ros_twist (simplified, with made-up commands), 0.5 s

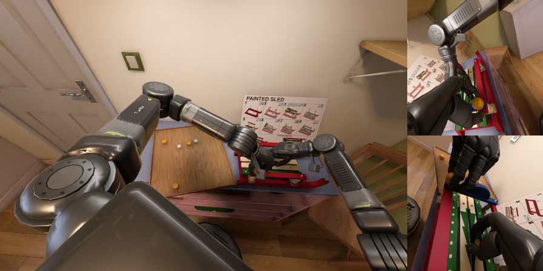R 527 -48 79, 1 0 -100, -1 100 0, 16, tips 15 32 124, 24 64 125, 6 62 125, -10 40 66, -22 39 59. L 394 13 145, -1 0 -100, -72 70 1, 32, tips 15 -23 125, 24 -70 126, 6 -70 125, -10 -40 66, -21 -40 59. Base. Head 34 49. Camera 54 46 658, 54 37 -75, 57 -82 0

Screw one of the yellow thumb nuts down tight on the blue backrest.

right_twist: {linear: {x: 0.000, y: -0.002, z: 0.000}, angular: {x: 0.00, y: 0.00, z: 0.00}}
right_gripper: {position: 0.028}
right_thumb: {thumb_x: 0.000, thumb_y: 0.000, thumb_z: 0.000}
right_index: {index_x: 0.000, index_y: 0.000, index_z: 0.000}
right_middle: {middle_x: 0.000, middle_y: 0.000, middle_z: 0.000}
right_ring: {ring_x: 0.000, ring_y: 0.000, ring_z: 0.000}
right_little: {little_x: 0.000, little_y: 0.000, little_z: 0.000}
left_twist: {linear: {x: 0.001, y: -0.003, z: 0.002}, angular: {x: 0.00, y: -0.01, z: 1.57}}
left_gripper: {position: 0.033}
left_thumb: {thumb_x: 0.000, thumb_y: 0.000, thumb_z: 0.000}
left_index: {index_x: 0.000, index_y: 0.000, index_z: 0.000}
left_middle: {middle_x: 0.000, middle_y: 0.000, middle_z: 0.000}
left_ring: {ring_x: 0.000, ring_y: 0.000, ring_z: 0.000}
left_little: {little_x: 0.000, little_y: 0.000, little_z: 0.000}
cmd_vel: {linear: {x: 0.000, y: 0.000}, angular: {z: 0.000}}
head: {pan: 0.00, tilt: 0.00}
